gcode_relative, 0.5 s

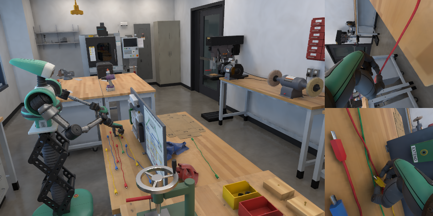R 542 -18 2, 21 -37 -90, 88 48 1, 14, tips 17 27 106, 17 68 108, 6 43 74, -10 40 66, -22 39 60. L 441 434 58, -5 68 -73, -100 -9 -1, 0, tips 18 -36 106, 20 -51 107, 6 -44 66, -10 -42 58, -22 -41 53. Base. Camera 368 -1917 854, 27 91 -31, 95 -30 -4

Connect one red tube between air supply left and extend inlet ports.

T1 G91 G1 X0.0 Y0.0 Z0.0 A0.0 B0.0 C0.0 S5.4
T1 M100 (thumb) 0.1 5.5 -0.8
T1 M100 (index) 0.9 -8.3 0.2
